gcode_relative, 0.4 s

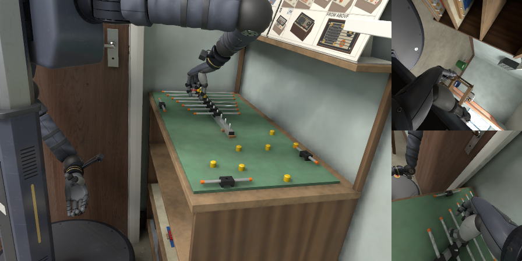R 451 -223 886, 1 -1 -100, 7 100 -1, 21, tips 15 22 124, 15 72 126, 7 44 74, -10 40 66, -22 39 59. L 0 -103 621, -67 -57 48, 5 61 79, 96, tips 15 12 123, 21 -106 124, 4 -106 125, -13 -107 122, -28 -104 102. Base. Camera -488 -865 1217, 77 51 -38, 58 -81 9

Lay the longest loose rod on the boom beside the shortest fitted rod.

T1 G91 G1 X-9.9 Y39.2 Z-0.4 A-0.1 B0.1 C15.9 S20.9
